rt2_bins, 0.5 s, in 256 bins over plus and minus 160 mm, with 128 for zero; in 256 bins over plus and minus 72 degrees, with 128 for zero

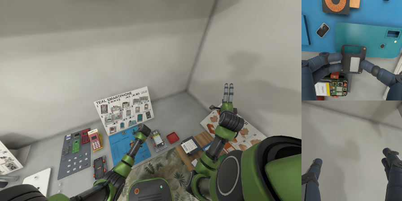R 500 -539 1274, 87 -46 19, -3 34 94, 126, tips 0 -75 146, 12 74 147, -12 74 147. L 522 12 802, 2 1 -100, 96 29 3, 35, tips 0 26 129, 12 -26 130, -12 -26 130. Base. Camera 112 -12 1707, 67 -9 -73, -13 -99 0

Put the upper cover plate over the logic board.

0 128 127 128 128 128 128 0 128 128 128 128 128 128 128 128 128 130 54 127 128 129 128 215 128 128 128 128 129 128 128 128 129 128 128 128
